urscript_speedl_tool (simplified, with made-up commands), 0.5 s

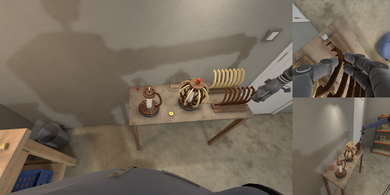R 769 698 529, -18 98 7, -58 -5 -82, 12, tips 0 -18 177, 15 16 178, -15 16 178. Base. Head 8 53. Camera 869, -1 80 60, 100 1 0

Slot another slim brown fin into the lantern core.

speedl(in_tool([-0.003, -0.013, 0.004, 0.00, 0.00, 0.00]), a=5)
rq_move(236)
set_thumb([0.000, 0.000, 0.000])
set_index([0.000, 0.000, 0.000])
set_middle([0.000, 0.000, 0.000])
set_base([0.000, 0.000, 0.000])
set_head([0.00, 0.00])
